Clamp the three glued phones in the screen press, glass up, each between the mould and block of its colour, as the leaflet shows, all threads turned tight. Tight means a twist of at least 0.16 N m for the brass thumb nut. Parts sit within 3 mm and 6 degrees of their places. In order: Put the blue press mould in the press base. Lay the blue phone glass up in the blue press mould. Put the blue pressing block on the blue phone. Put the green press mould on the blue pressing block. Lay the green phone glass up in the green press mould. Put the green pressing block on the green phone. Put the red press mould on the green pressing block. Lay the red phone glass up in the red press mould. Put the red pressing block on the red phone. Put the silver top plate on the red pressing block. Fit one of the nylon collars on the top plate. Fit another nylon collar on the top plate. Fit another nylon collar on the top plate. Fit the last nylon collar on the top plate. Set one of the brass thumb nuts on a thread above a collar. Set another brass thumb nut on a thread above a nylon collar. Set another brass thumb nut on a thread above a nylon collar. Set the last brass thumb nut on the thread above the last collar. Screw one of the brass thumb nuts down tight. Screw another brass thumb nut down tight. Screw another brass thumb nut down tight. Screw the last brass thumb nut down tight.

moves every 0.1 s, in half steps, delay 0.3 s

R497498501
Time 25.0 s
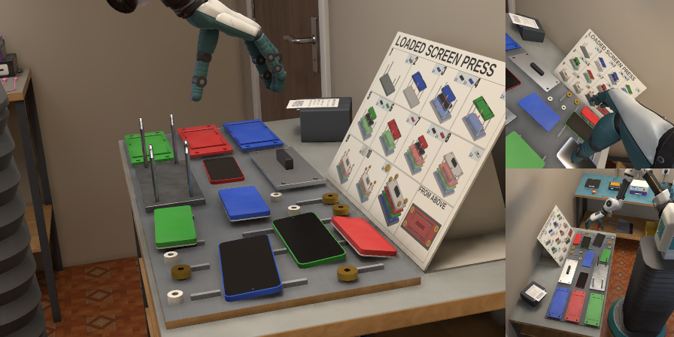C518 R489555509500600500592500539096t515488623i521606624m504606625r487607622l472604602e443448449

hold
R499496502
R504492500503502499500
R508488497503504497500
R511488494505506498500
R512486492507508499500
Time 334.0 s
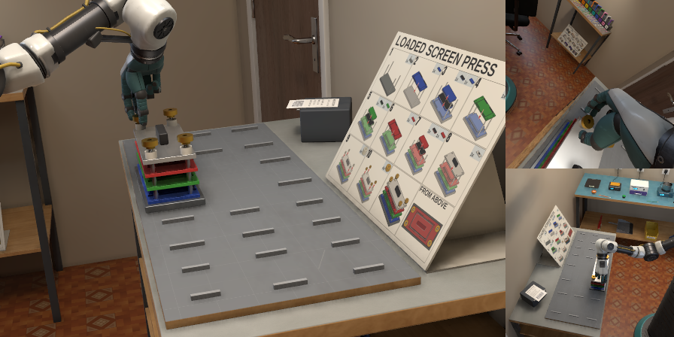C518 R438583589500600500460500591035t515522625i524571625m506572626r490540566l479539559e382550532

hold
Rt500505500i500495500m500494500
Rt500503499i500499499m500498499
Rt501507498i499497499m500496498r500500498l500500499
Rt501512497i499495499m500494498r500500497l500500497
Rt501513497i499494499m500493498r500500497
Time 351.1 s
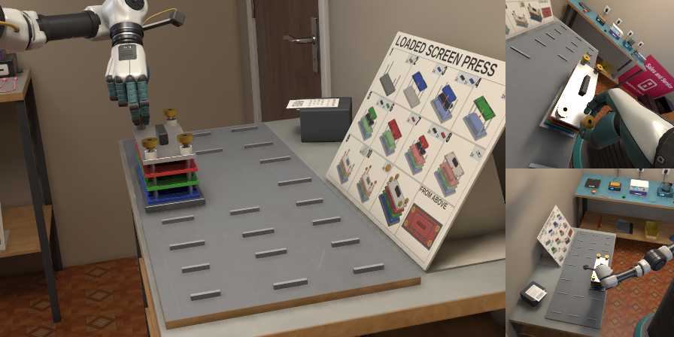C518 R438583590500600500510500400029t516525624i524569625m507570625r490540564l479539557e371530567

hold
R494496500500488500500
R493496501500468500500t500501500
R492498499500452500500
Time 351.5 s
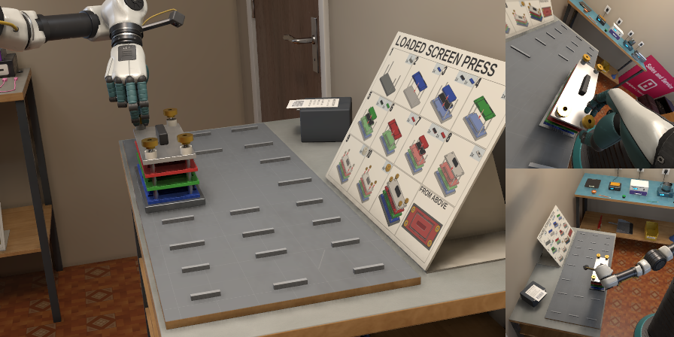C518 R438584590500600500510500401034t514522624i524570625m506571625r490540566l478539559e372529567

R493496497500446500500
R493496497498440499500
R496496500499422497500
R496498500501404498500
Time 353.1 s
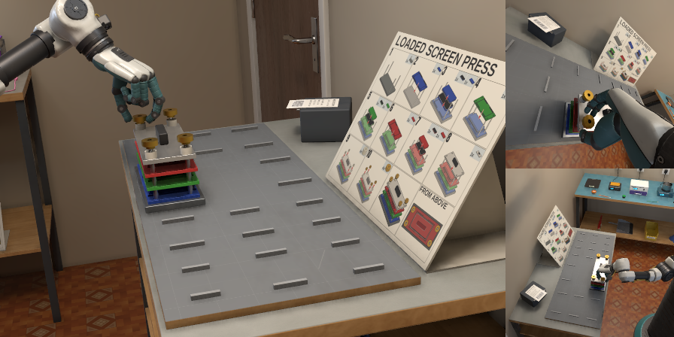C518 R437583590500600500598500479030t515525624i524569625m507569625r490540566l478539559e352562551

Rt500501500i500502500m500499500r500500501
Rt501515496i499496498m499493497r500500498l500500498
Rt503527490i498489496m499488495r500500497
Rt503529488i498487496m499486494r500500497l501500497
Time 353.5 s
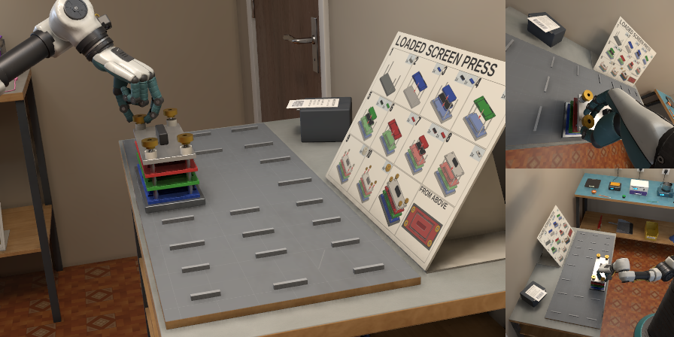C518 R438583590500600500598500479023t515528624i524565625m507567625r490540566l479539559e352562551

Rt503529488i498487496m499484494r500500497
Ri498487496m500483493r500500497l501500498
Rr500500497l500500498
Rr500500497l500500498
hold
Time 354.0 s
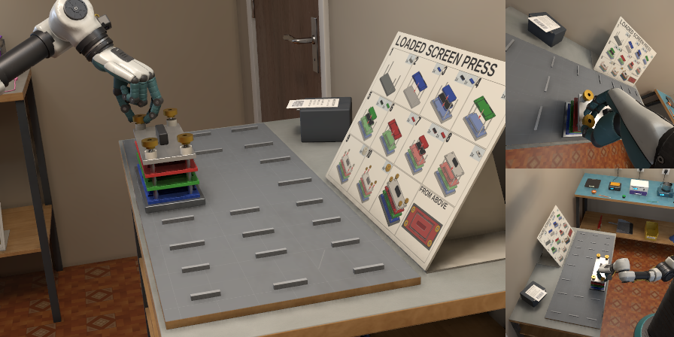C518 R437583590500600500598500479018t515532623i523563624m506566625r490540562l479539556e352562551

R498496499500504500500m498484494r500501497l500501498
R498496499500524500500
R498496499500544500500
R498498499500556500500m500484493r500501499l500501499
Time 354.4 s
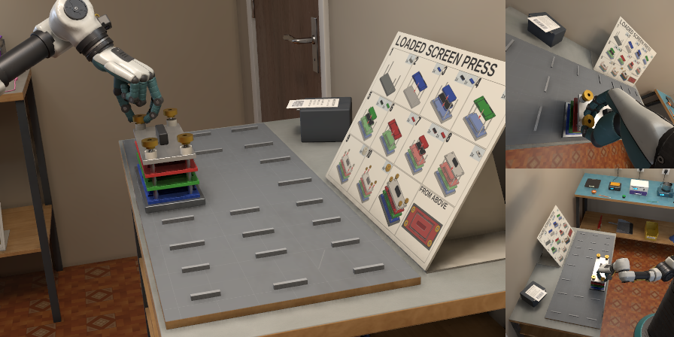C518 R437583590500600500598500479018t515532624i523563624m507566625r490540559l479539554e352562551

R499498497500554500500
R497496497498536499500t509530487m499482492r500501499l500501499
hold
R496496494500504500500t513529488i498491497r499501499
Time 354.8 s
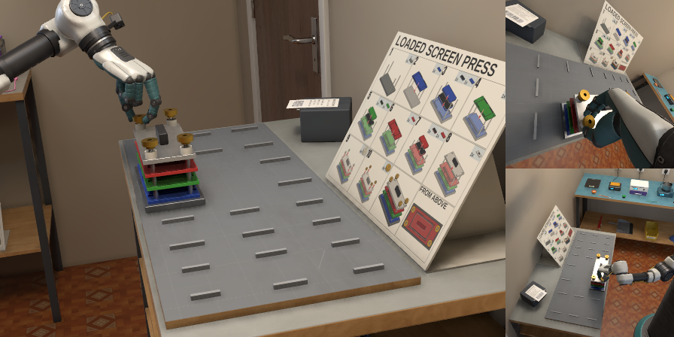C518 R438583591500600500589500455018t511532623i523561624m506567625r490541557l479540552e354559555

R496496494
hold
R498496495500506500500
R498498495500532500500t514528488m500483493r500501500
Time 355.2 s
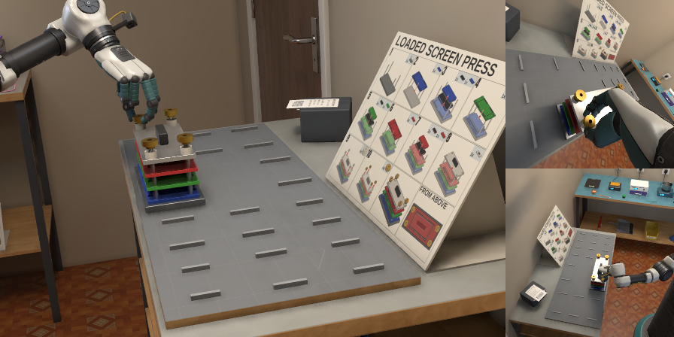C518 R438583591500600500581500442017t508532623i524561624m505567625r490542556l478541551e356556557

R498496495500556500500
R498496495497546501500
R496496494497522501500t518528489
hold
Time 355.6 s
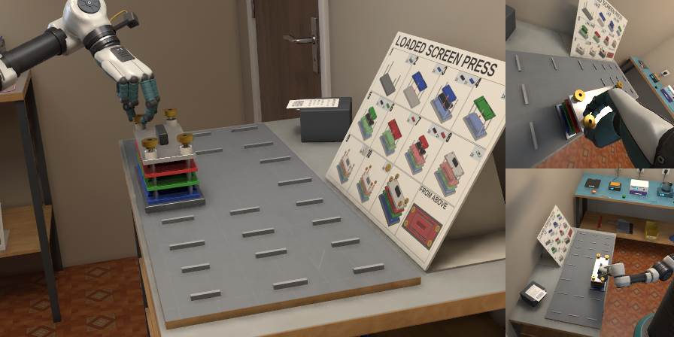C518 R438583591500600501576500435017t509532623i524561624m505566625r490542556l478542551e357555558

Rt521527489i497493497m500483493
R495496491500508500500t521525490i497494497m500484493
R495498491499534502500t516523491i497495498
R492498493499558502500t500515494i498494498m500483492
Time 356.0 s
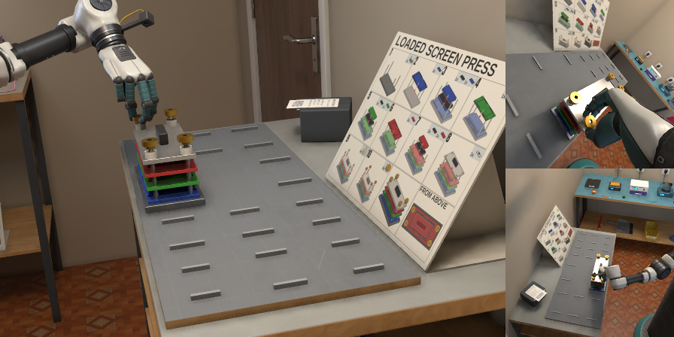C518 R438583591500600500563500422016t506532623i524559624m505567625r490543556l478542551e360550561

R489494500500546500500t492509496m501489495
Rt492507497i500493498m500489496
R487496506t492506498i500494498
Rt491503500i500494499m500490497
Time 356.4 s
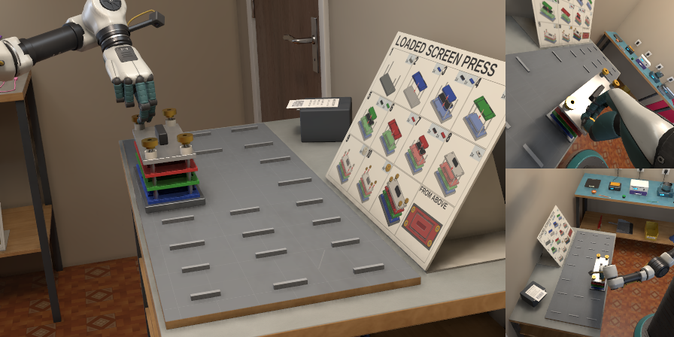C518 R439584589500600500545500411000t527551617i522556623m505561623r490543556l478542551e364545562

Rt494501501i500495499m500491497
Rt492493503i500500499m500497498r500499502l500499501
Rt490477506i501510501m500507500r500499504l500499503
Rt488467507i501517501m500515501r500497507l501497506
Rt487463507i501516501m500515501r500498507l501498507
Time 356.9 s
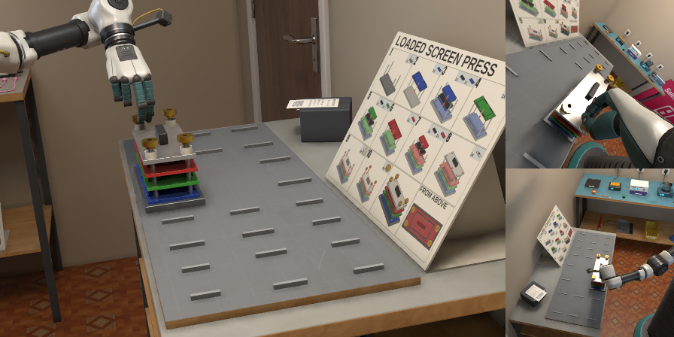C518 R439583589501600499537499407000t527552617i523558624m507561625r490543556l478542551e366542564

Rt486465504i500509500m500509500
Rt484463503
Rt482461502r500500501
Rt496493500r500500501
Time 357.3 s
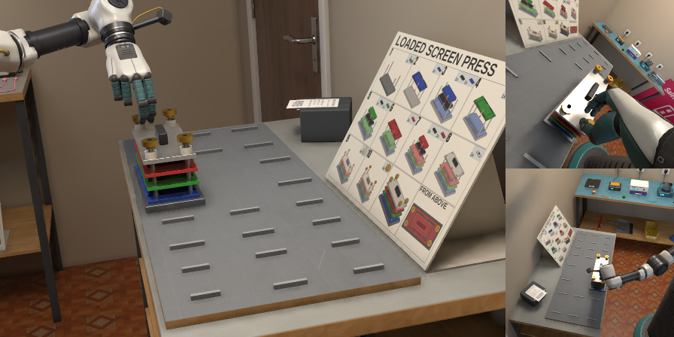C518 R440582589502600499537499407019t525540620i524574625m506574625r490540563l479538557e366542564

Rt504509501
Rt506513501
Rt504509500
hold
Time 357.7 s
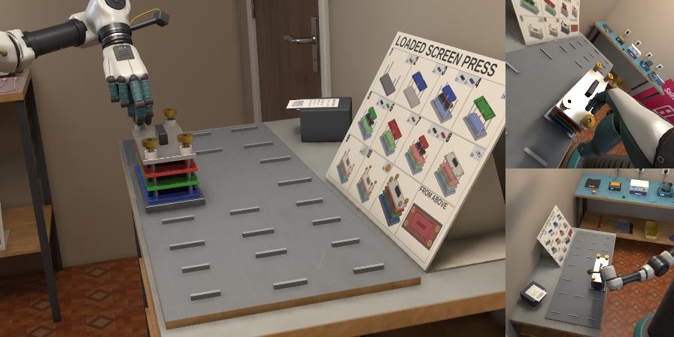C518 R437583591500600500537499407059t509503623i524577625m506577625r490540566l479539559e365542564

hold
hold
hold
hold
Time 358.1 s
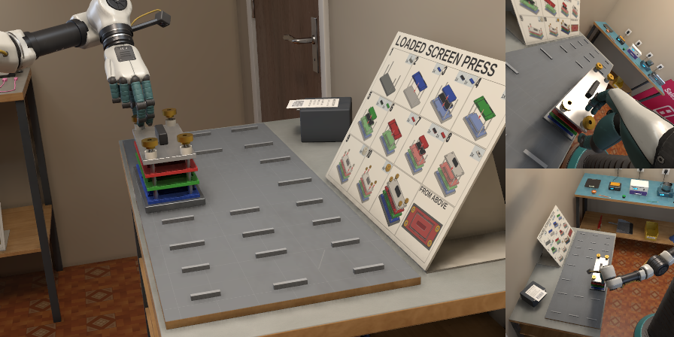C518 R438584590500600500537500407046t515516624i524577625m506577625r490540566l479539559e366542564

R498494499
R498490499
R496476499
R496462500
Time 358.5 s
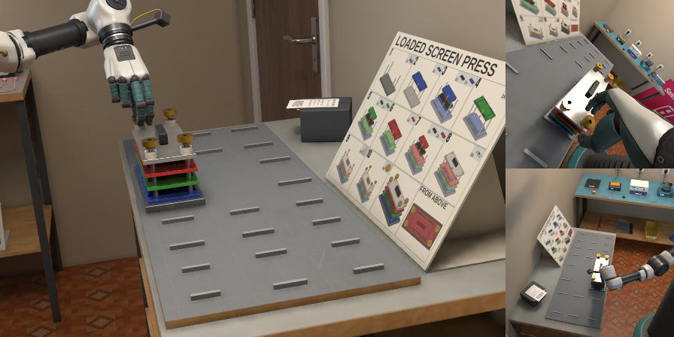C518 R438583590500600500537500407046t515517624i524577625m506577625r490540566l479539559e366542564

R496460500
R497466501
R498480499
hold
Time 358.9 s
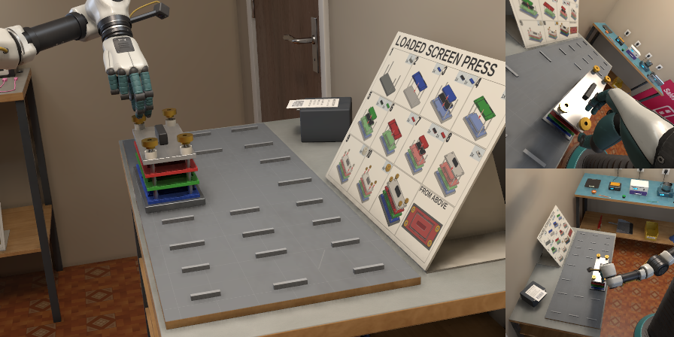C518 R438578590500600500537500407046t515517624i524577625m506577625r490540566l479539559e366541564

R496496499
hold
hold
hold
hold
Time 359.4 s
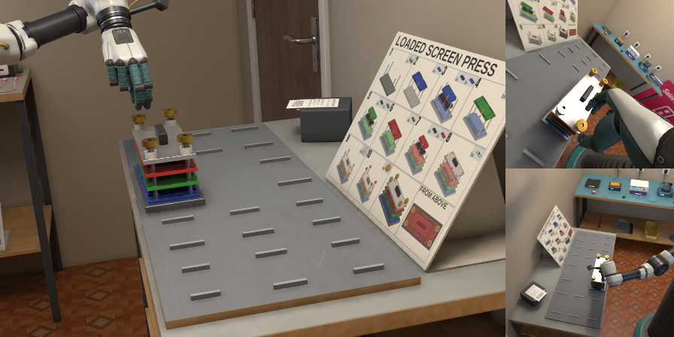C518 R438575590500600500537500407046t515517624i524577625m506577625r490540566l479539559e366540565

R501496498500494500500t500488500i500512500m500512500
R504496495500484500500
R509496488500470500500i500509500
R513496484500458500500
R520498478500448500500
R522496477500440500500
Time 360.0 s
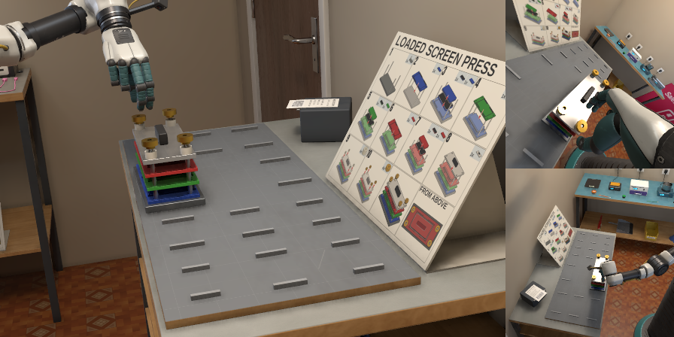C518 R439575590500600500542500409064t515508624i524586625m507587625r490540566l479539559e366542564

R522496477501438498500
R524496477501438498500
R522498477500438500500
R522496477500438500500
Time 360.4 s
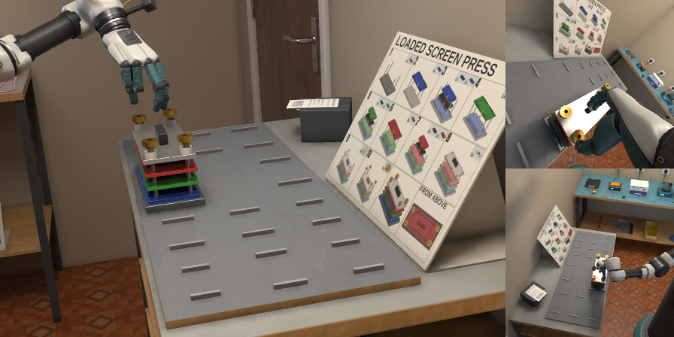C518 R443575586499600500572500430070t515505624i524589625m507589625r490540566l479539559e363551557

R522496477500438500500
R522496478501438498500
R522496478501438498500
R522496477500438500500
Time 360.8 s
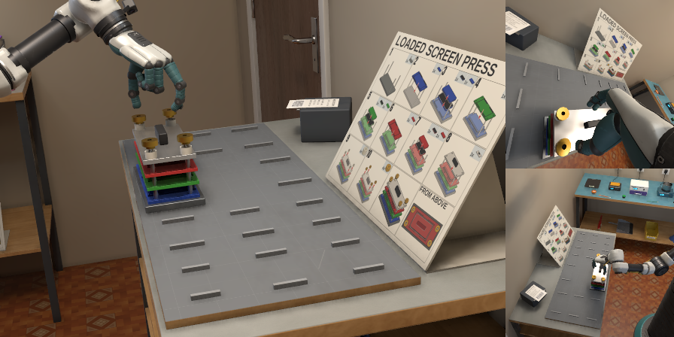C518 R449575581499600500595501470070t515505624i524589625m507589625r490540566l479539559e364558547

R524496477500438500500
R524496477500438500500
R522496477500440500500
R522496477500438500500
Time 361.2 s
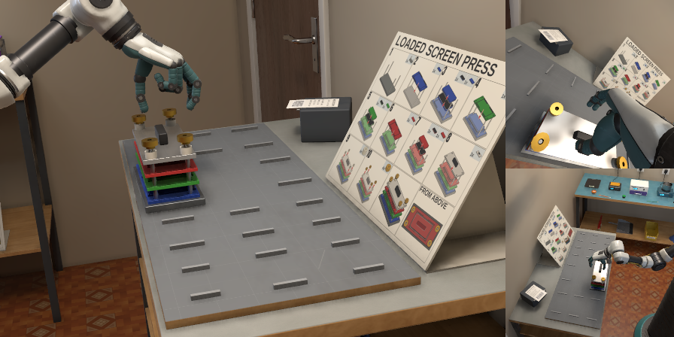C518 R454575576500600500599500515070t515505624i524589625m507589625r490540566l479539559e369561534

R522496477500438500500
R522496477503438499500
R522496478503438499500
R522496478500438500500
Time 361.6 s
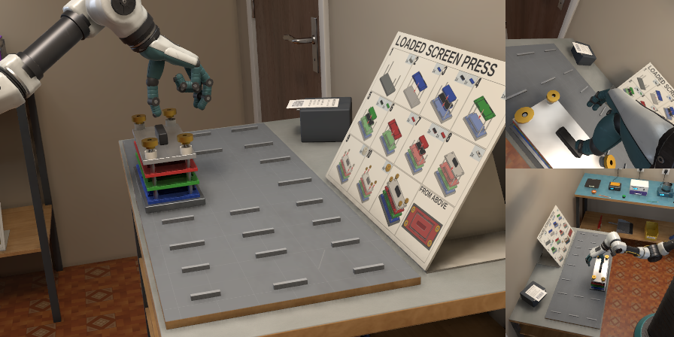C518 R460576571500600499582501557070t515505624i524589625m507589625r490540566l479539559e377559521

R522494478500438500500
R522498478500440500500
R518514481500450500500
R512528486500462500500
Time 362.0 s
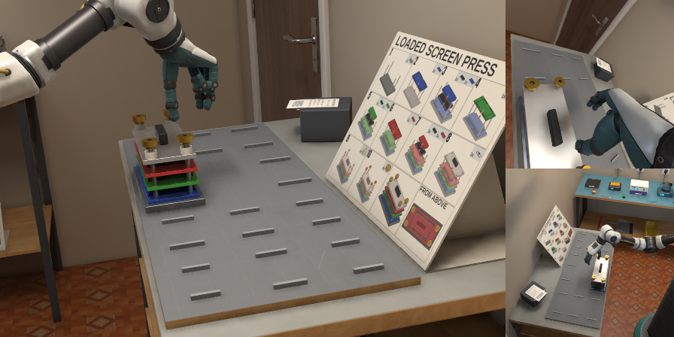C518 R465576566500600499549500587070t515505624i524589625m507589625r490540566l479539559e386550513

R503532493500480500500
R499526497501492498500
R496514499
hold
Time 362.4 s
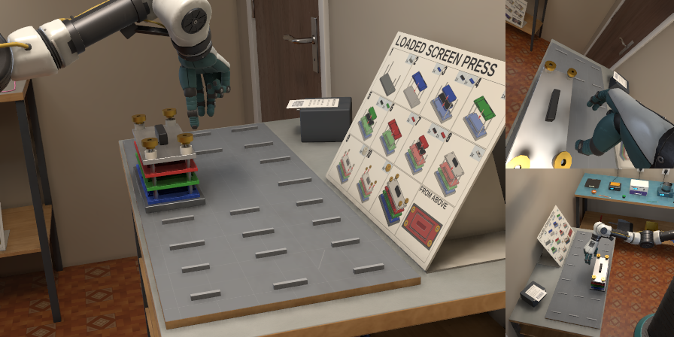C518 R470579562499600500514500599070t515505624i524589625m507589625r490540566l479539559e394539517

hold
hold
hold
hold
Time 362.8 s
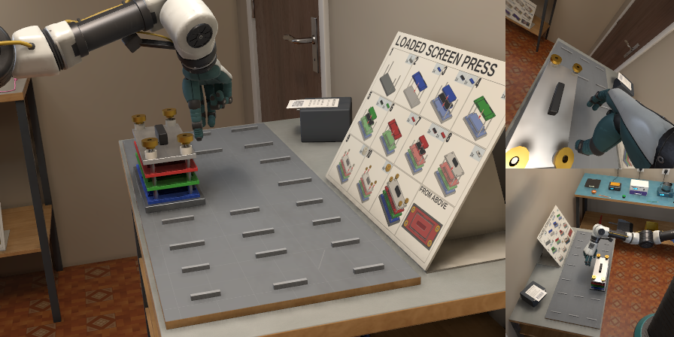C518 R470583562500600500510500599070t515505624i524589625m507589625r490540566l479539559e394539518

hold
hold
hold
R494496500
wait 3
R486496488500502500500
R476496475
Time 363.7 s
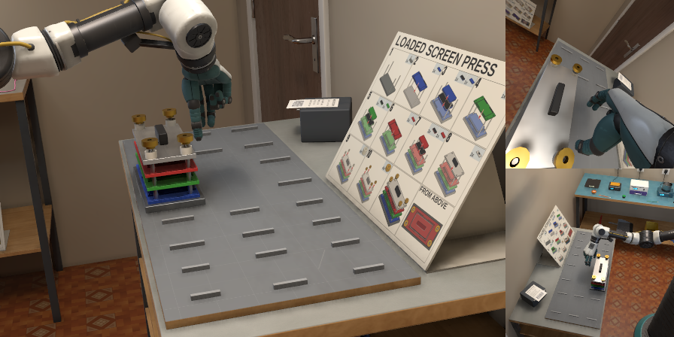C518 R470583562500600500510500599070t515505624i524589625m507589625r490540566l479539559e394539518

R480496468
R491496468
R492498467t504491500
R486498464t505485500
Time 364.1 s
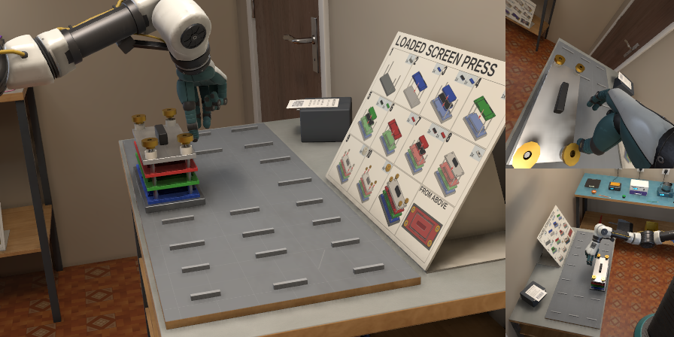C518 R468583559500600500511500599064t512510624i524589625m507589625r490540566l479539559e392542513

R479500468t507481500
R472500478t511479500
R469498496t514487500
R476496512t505499500
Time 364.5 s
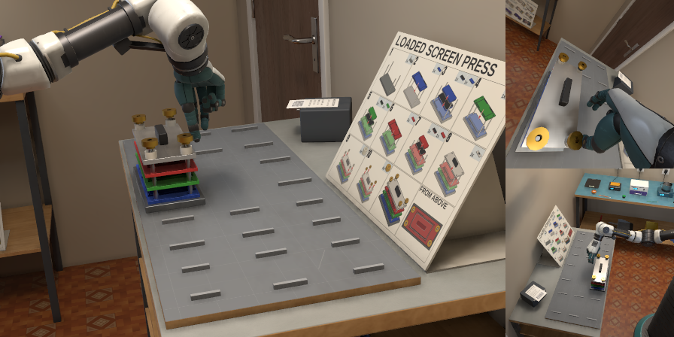C518 R468583554501600500510500599061t507513624i524589625m507589625r490540566l479539559e392543507

R486498524t498506500
R494498530t496508500
R501498529
R509496527t496506500
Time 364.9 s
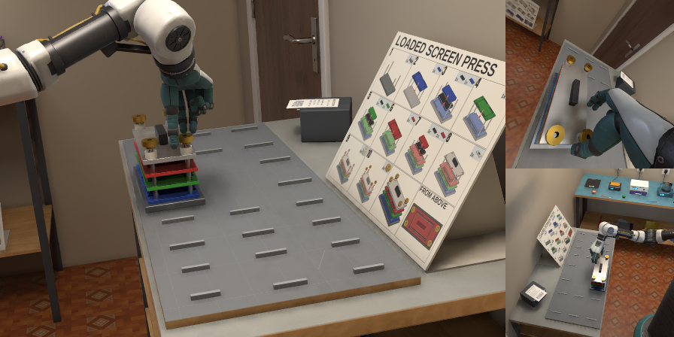C518 R462583553500600500511500599077t519497624i524589625m507589625r490540566l479539559e389547502

R514496523t493506501
R520496515t491506501
R522496500t488505500
R519498486t489501499
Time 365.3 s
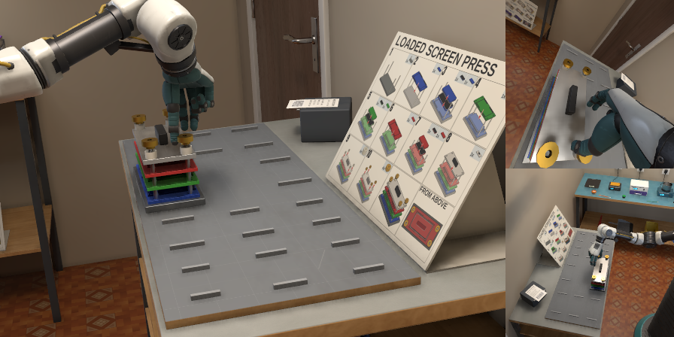C518 R463583559499600500512500599073t522501624i524589625m507589625r490540566l479539559e389547507

R512498475t491498499
R506496468t494494499
R497496464t497491500
R486498466t502489500
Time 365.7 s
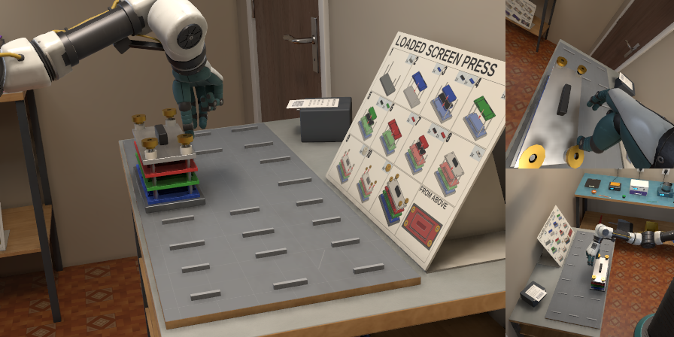C518 R467583560500600500511500599062t513512624i524589625m507589625r490540566l479539559e391544512

R479498472t505489500
R474498485t508491500
R475496498t510495500
R478496511t506501500
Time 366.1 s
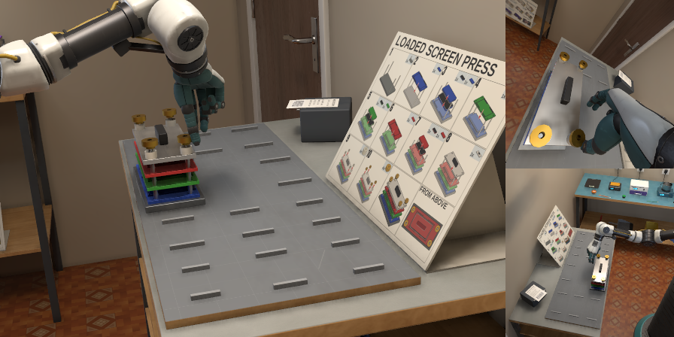C518 R467583553500600500511500599068t505506624i524589625m507589625r490540566l479539559e392544507

R485496522t503504500
R493498527t500504501
R501496530t499505501
R508496529t497507501
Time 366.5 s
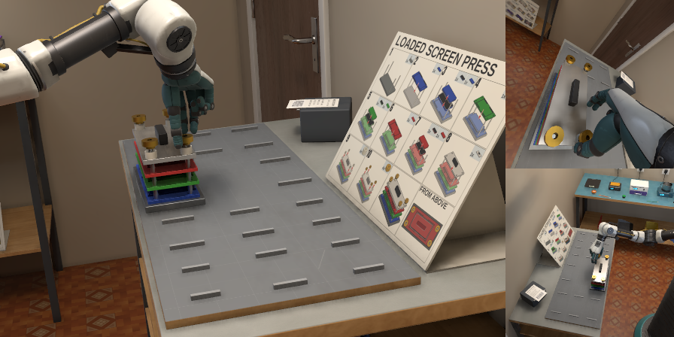C518 R463583553500600500511500599074t516500624i524589625m507589625r490540566l479539559e389547502

R514496525t495511501
R520496515t492512500
R523498501t489509500
R522498487t488504499
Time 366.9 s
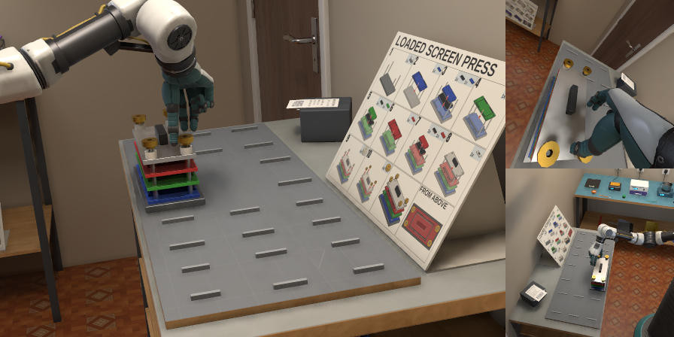C518 R463583558499600500512500599075t522499624i524589625m507589625r490540566l479539559e389547507

R513498477t492499499
R504496469t494495499
R494496465t497492500
R487496467t501488500
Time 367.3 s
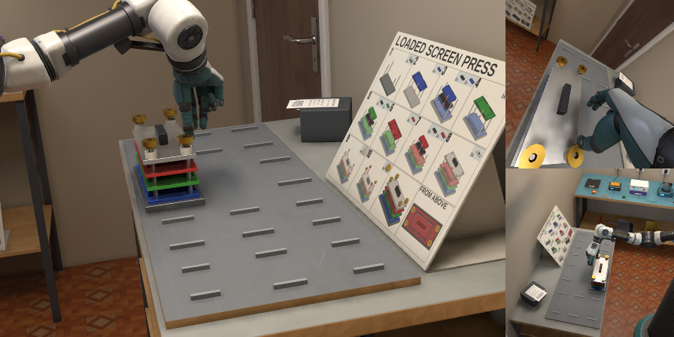C518 R467583559500600500511500599061t514513624i524589625m507589625r490540566l479539559e391544512

R481498473t505487501
R474498483t508488500
R473496498t510492501
R476496512t509497500
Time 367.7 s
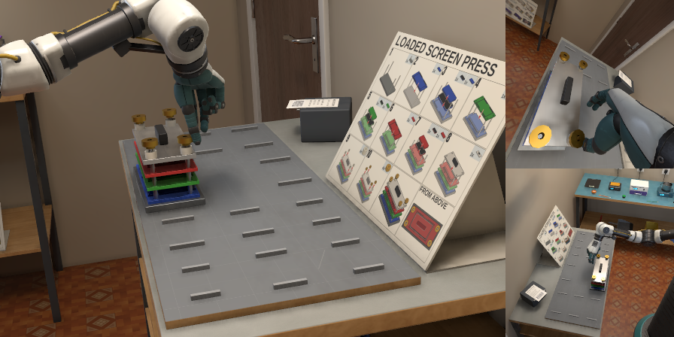C518 R467583553500600500511500599065t505509623i524589625m507589625r490540566l479539559e392544507

R485496522t504502500
R491498527t501505500
R501496529t499506501
R508496529t497507501
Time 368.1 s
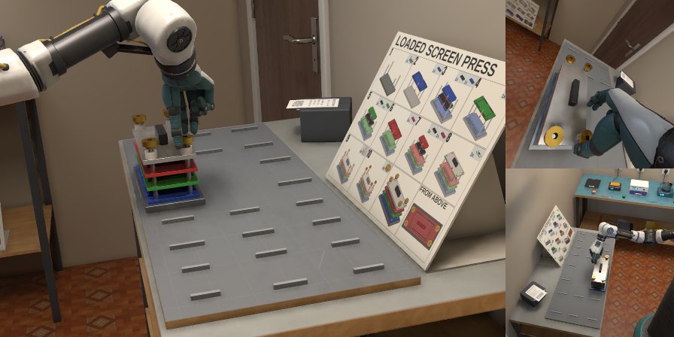C518 R463583553500600500511500599075t516499624i524589625m507589625r490540566l479539559e389547502

R514496523t494509501
R521496513t492510500
R522498500t489507500
R520498487t489503499
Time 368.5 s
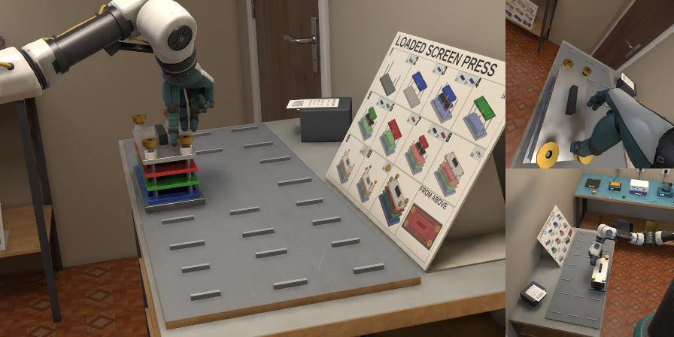C518 R463583559499600500512500599074t522500624i524589625m507589625r490540566l479539559e389547508

R514498476t491499499
R506496468t493495499
R494496465t497492500
R486498466t501489500
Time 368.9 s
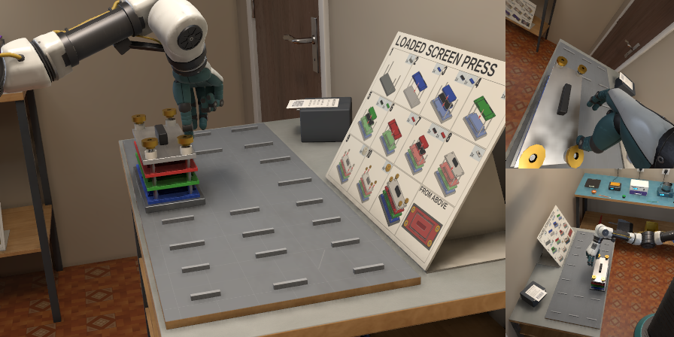C518 R467584559500600500511500599062t514513624i524589625m507589625r490540566l479539559e391544512

R481498473t505488500
R474498483t508489500
R473496498t510493501
R476496512t509497501
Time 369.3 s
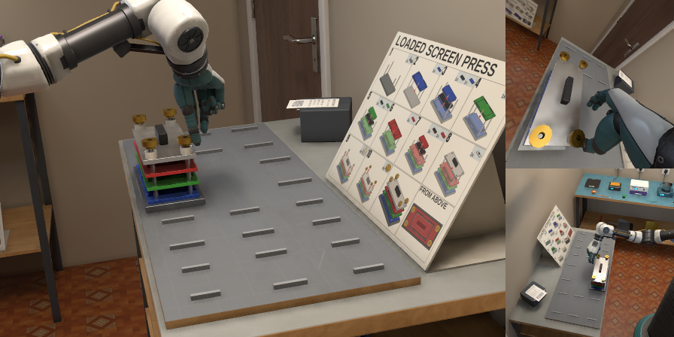C518 R467584553500600500511500599066t505508623i524589625m507589625r490540566l479539559e391544507

R485496522t504502501
R493498527t501505500
R501496529t499506500
R509496527t497509500
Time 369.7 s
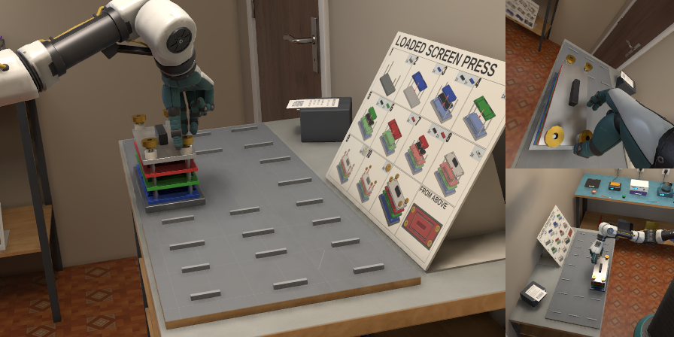C518 R462584553500600500511500599075t516499624i524589625m507589625r490540566l479539559e389547502

R514496523t494510500
R521496513t491509500
R524496499t488507500
R525498486t488503500
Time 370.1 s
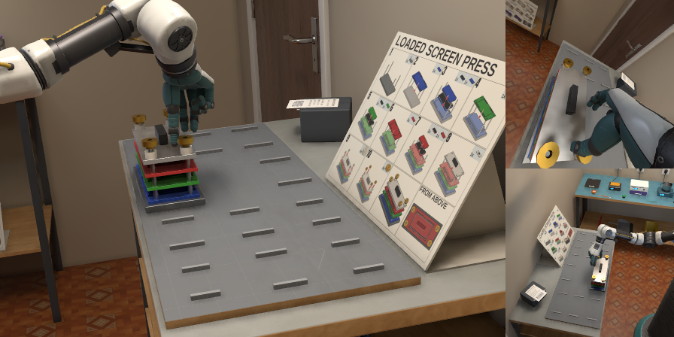C518 R463584559499600500512500599073t523501624i524589625m507589625r490540566l479539559e389547508

R518498477t491499500
R508496469t495495500
R494494467t498494500
R484496470t502493500
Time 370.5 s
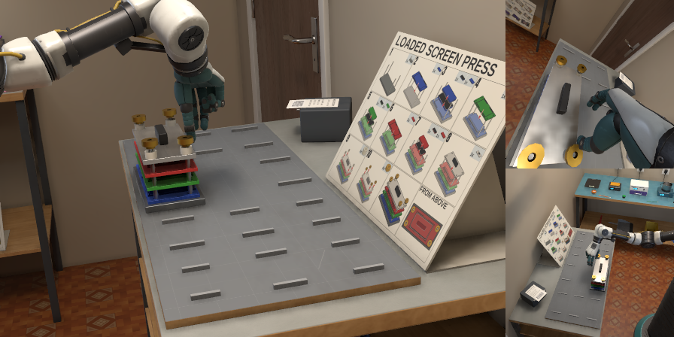C518 R468584559500600500511500599062t513512624i524589625m507589625r490540566l479539559e392543512

R477496478t504494500
R473496487t506495500
R480496496t507498501
Rt506500501
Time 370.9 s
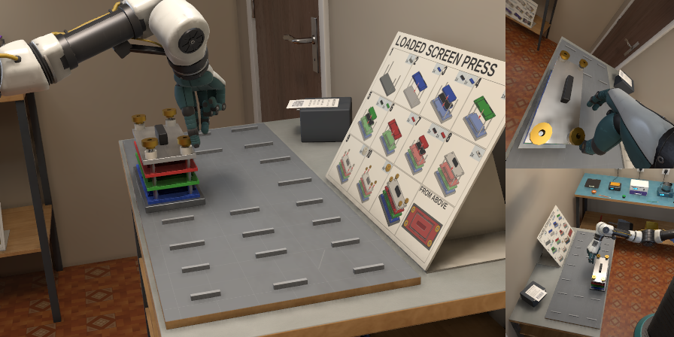C518 R467584553500600500511500599068t507506624i524589625m507589625r490540566l479539559e392543507

Rt505501501
Rt503502500
hold
Rt501503500
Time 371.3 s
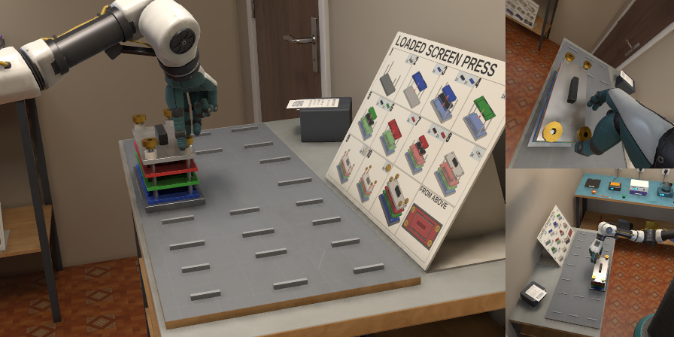C518 R464584552500600500511500599073t515502625i524589625m507589625r490540566l479539559e390546503

R496494494t499499500i500488500m500488500
R495494485
R493494475i500489500m500488500
R492492467500498500500t499506500i500499500m500499500
R495492470500488500500t500521500i499494499m500495499r500501498l500501498
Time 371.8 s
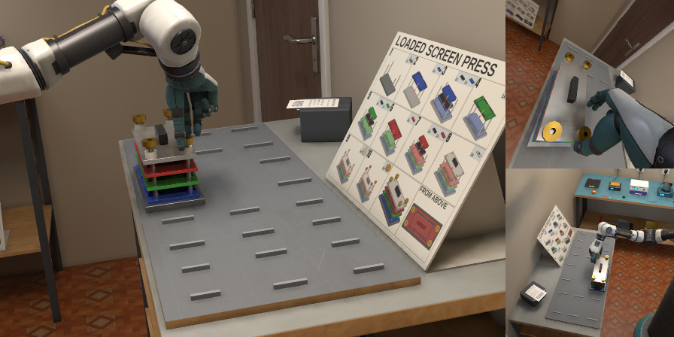C518 R465584551500600500511500599069t517502624i524586626m507586625r490540566l479539559e390546502

R496494483500472500500t499509500i500495500m500495500r500501500l500501500
R497496497500458500500t500511499m500496500r500500501
R497496501500450500500t500509499i500496500m500497500r500500501
R497496501500454500500t502526494i499488497m499489496r500500498l501500498
